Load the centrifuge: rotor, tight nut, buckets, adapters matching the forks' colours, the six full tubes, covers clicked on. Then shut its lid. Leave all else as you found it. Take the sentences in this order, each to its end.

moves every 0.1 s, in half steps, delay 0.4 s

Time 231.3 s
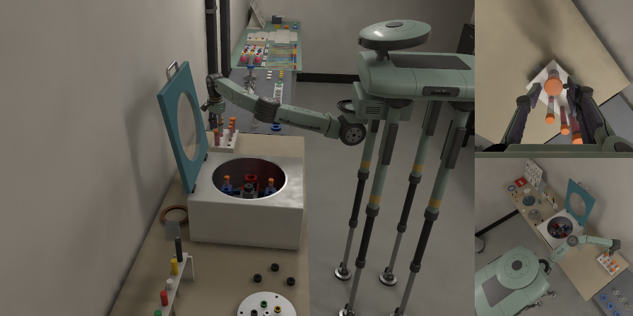C530 R473721696500600500439500579047e530664626

hold
hold
hold
hold
hold
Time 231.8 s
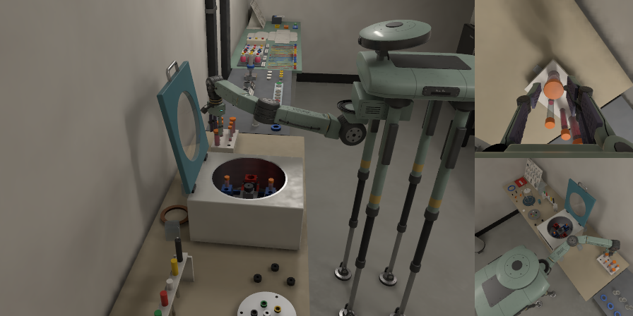C530 R473722696500600500439500579040e530665626

hold
hold
hold
hold
R500476500
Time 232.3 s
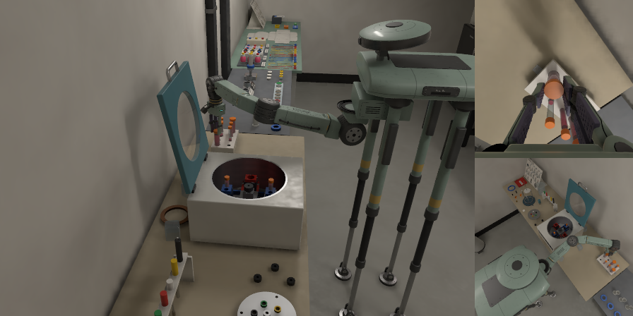C530 R473722696500600500439500579032e530665626

R500450500
R500422500
R502406496
R512410470
R524426442
R530448417
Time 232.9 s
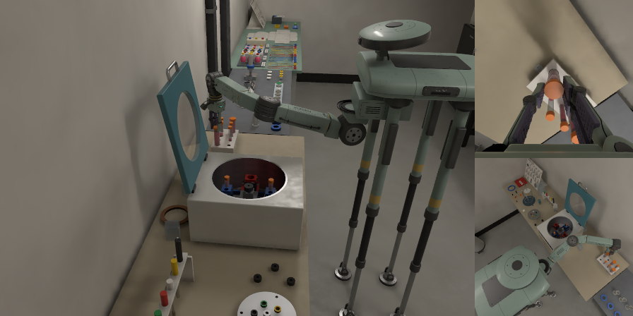C530 R473713696500600500439500579032e531661627

R534458405
R537466401
R538466403e530482405
R536468404
R537466401
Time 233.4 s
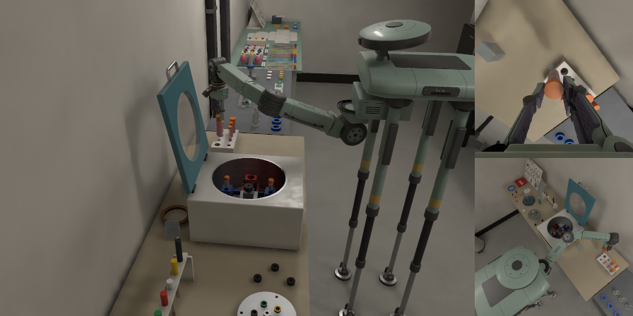C530 R479695681499600500439499579032e535650612

R537466401
R537466401
R538468403
R537466401
R537466401
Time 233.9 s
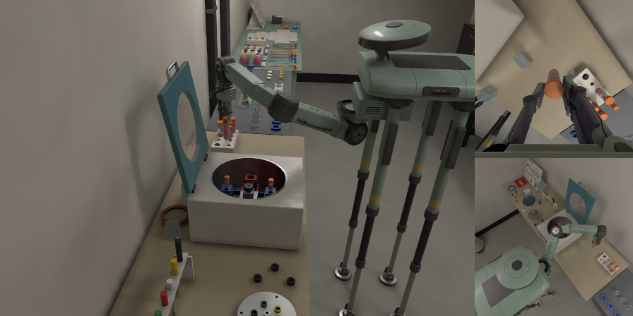C530 R488686656499600500439499579032e545645588

R537466401
R538466403
R536466404e556502446
R535468402
R537470401
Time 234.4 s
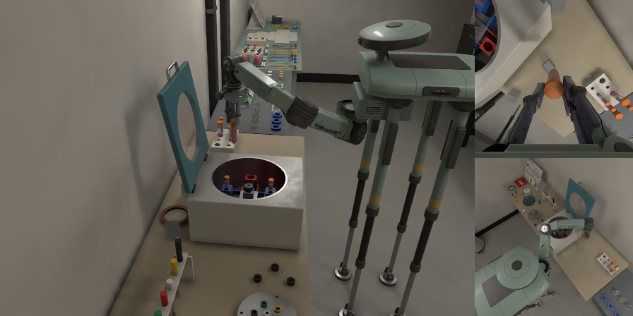C530 R498677630499600500439499579032e560642569

R537478399
R538490400
R536514404
R535534410
R524548435
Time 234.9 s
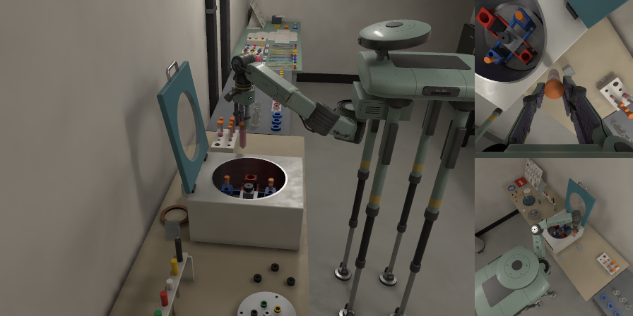C530 R507669604499600500439499579032e576642556

R515550459
R506536483
R501518495
hold
R500502500
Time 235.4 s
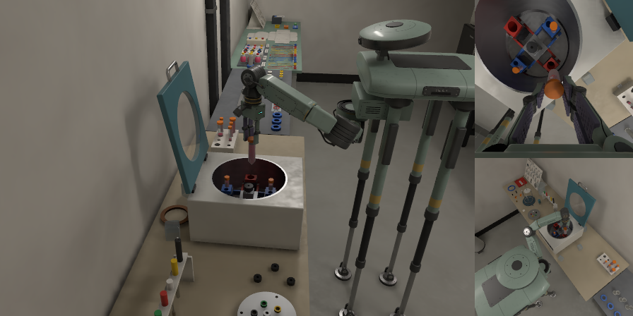C530 R514677585500600500439500579032e589650545

hold
hold
hold
R494518494
R489538490502500499500e504510495
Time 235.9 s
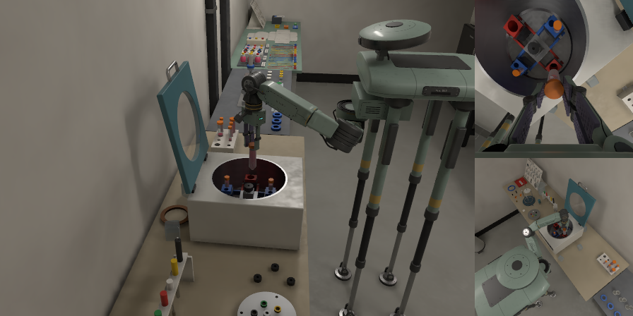C530 R515680584500600500439500579032e589651545

R490552492e513504495
R495556496e514508492
R499562498
R499568498
R500562500
R501552502
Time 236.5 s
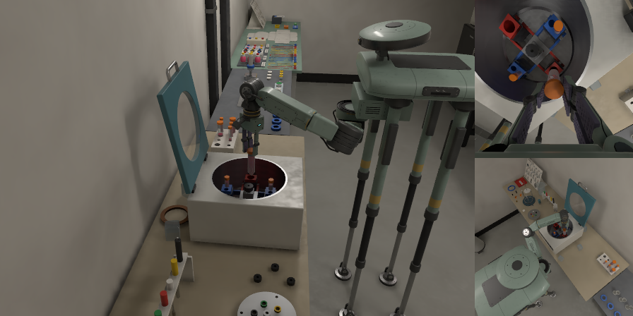C530 R513688583501600501439500579032e591653543

R500540500
R500528500
R500514500
hold
R500502500
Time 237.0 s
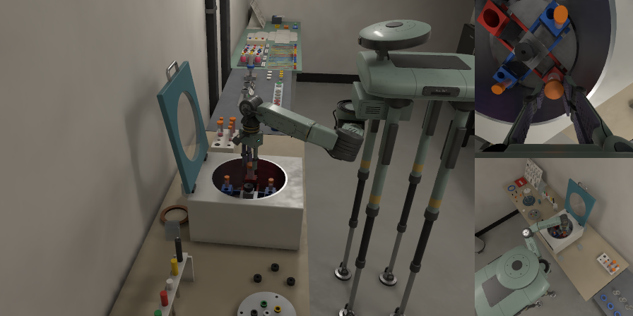C530 R513704583501600501439500579032e591659541

hold
hold
R500502500500500500515
hold
hold
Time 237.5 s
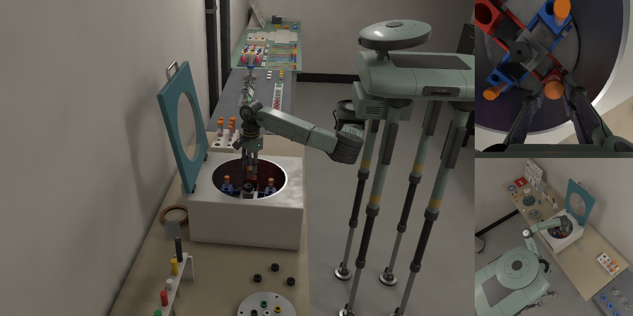C530 R513706583500600501439500579032e591660540

hold
hold
hold
hold
hold
